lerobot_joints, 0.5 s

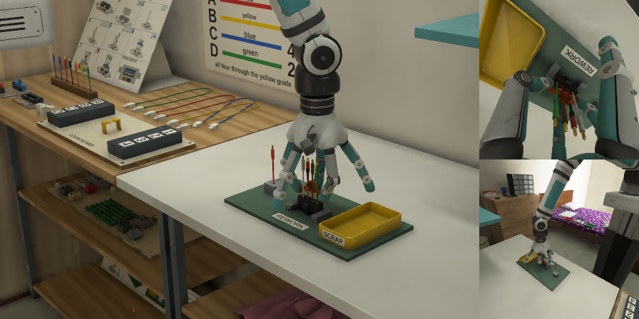R joints 18 66 88 0 26 -104, 584 -169 54, 0 0 -100, 7 100 0, 34, tips 0 -29 144, 94 -31 143, 20 34 148, -4 5 135, -91 -30 145. Torso joints 857. Camera -44 -1204 591, 39 85 -37, 90 -43 -4
{"j1.pos": 17.9, "j2.pos": 65.8, "j3.pos": 88.4, "j4.pos": 0.0, "j5.pos": 25.7, "j6.pos": -103.6, "grip.pos": 21, "thumb_x.pos": 0.0, "thumb_y.pos": -29.0, "thumb_z.pos": 144.3, "index_x.pos": 94.1, "index_y.pos": -30.7, "index_z.pos": 143.4, "middle_x.pos": 19.7, "middle_y.pos": 34.0, "middle_z.pos": 147.6, "ring_x.pos": -4.2, "ring_y.pos": 5.1, "ring_z.pos": 134.7, "little_x.pos": -91.5, "little_y.pos": -30.0, "little_z.pos": 144.7, "t1.pos": 857.3}

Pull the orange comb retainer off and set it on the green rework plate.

{"j1.pos": 17.0, "j2.pos": 65.1, "j3.pos": 87.1, "j4.pos": -0.1, "j5.pos": 27.8, "j6.pos": -102.6, "grip.pos": 12, "thumb_x.pos": 0.0, "thumb_y.pos": 3.9, "thumb_z.pos": 123.3, "index_x.pos": 93.8, "index_y.pos": -30.5, "index_z.pos": 143.5, "middle_x.pos": -0.2, "middle_y.pos": -10.0, "middle_z.pos": 119.6, "ring_x.pos": 3.1, "ring_y.pos": 2.9, "ring_z.pos": 130.7, "little_x.pos": -89.0, "little_y.pos": -28.8, "little_z.pos": 145.3, "t1.pos": 857.3}
